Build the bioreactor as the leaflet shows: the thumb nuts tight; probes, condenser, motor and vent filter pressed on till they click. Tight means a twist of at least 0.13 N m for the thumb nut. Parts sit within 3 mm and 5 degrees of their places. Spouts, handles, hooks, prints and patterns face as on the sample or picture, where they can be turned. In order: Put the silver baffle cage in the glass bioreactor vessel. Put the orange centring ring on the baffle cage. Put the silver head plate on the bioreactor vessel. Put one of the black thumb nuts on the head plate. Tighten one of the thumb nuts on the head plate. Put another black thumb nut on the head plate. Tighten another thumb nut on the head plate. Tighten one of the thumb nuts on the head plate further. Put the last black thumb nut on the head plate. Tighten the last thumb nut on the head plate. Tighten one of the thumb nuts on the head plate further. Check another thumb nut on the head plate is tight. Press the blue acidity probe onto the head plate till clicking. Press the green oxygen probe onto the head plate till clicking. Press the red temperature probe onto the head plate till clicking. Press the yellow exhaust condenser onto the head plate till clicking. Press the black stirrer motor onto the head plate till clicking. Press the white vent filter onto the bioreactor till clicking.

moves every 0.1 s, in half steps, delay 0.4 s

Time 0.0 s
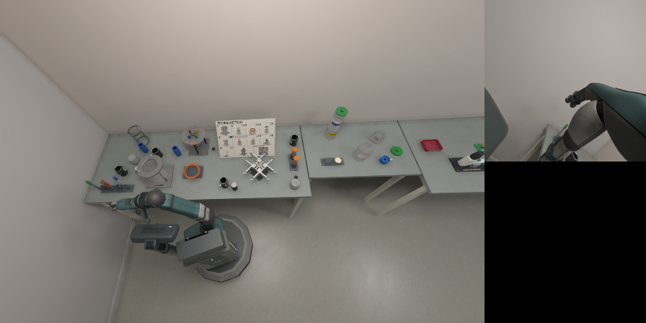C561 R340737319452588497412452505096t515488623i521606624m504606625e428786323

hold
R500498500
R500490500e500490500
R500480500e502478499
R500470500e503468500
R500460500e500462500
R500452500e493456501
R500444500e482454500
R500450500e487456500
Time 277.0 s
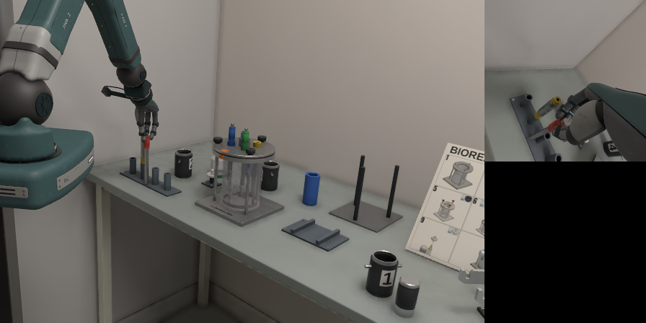C519 R436609616500600500531500595013t515530625i524557626m506560625e413488535

Rt501513496i498494498m499493497
Rt501514496
hold
Rt501513496
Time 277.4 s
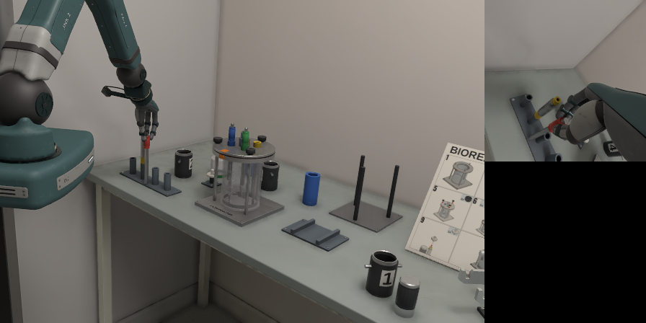C519 R436609616500600500531500595010t516533624i524557625m507558625e413488535

hold
R500490500
R500472500
R500446500
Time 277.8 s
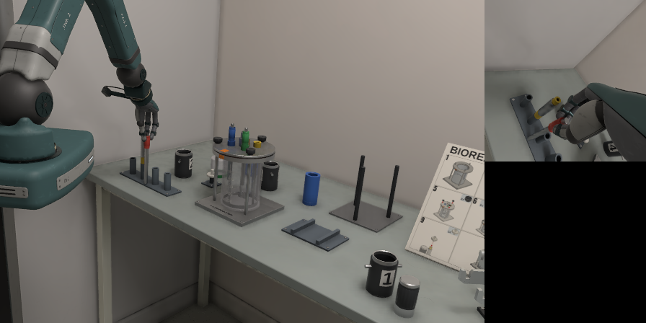C519 R436609616500600500531500595009t516533624i523557625m506558625e413488535

R500420498
R509406495500502500500t500515495i499492497m500491496
R525404493500506500500t500517495
R546410487500510500500t501518493i498491496m500490495
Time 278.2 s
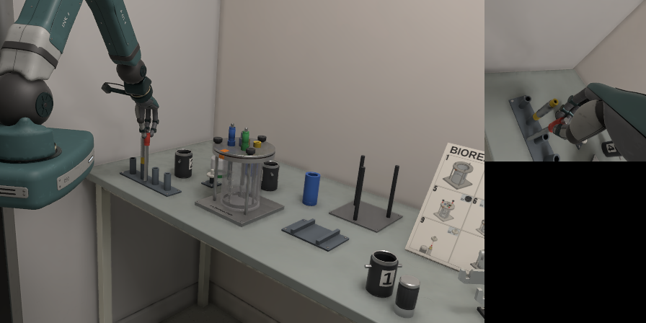C519 R436607616500600500531500595009t516533624i523557625m506558625e412487533

R564416483500514500500
R577422478500516500500
R585426475500518500500
R591430474500520500500
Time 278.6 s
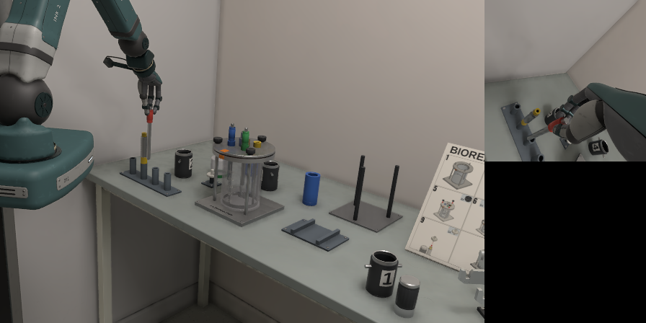C519 R438589615500600501533499594009t516534624i524557625m506558625e409481522

R593436474500520500500
R596440472498520500500
R598442470498518500500
R600446468500520498500
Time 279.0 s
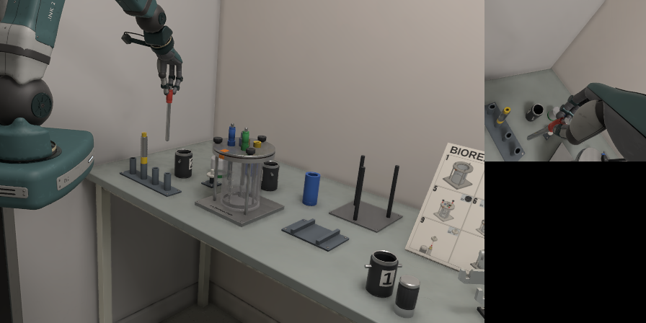C519 R453572611500600501544499590009t516534624i523557625m507558625e409478513

R602452469500520498500
R604456469500520500500
R608462467500518500500
R604476469500518498500
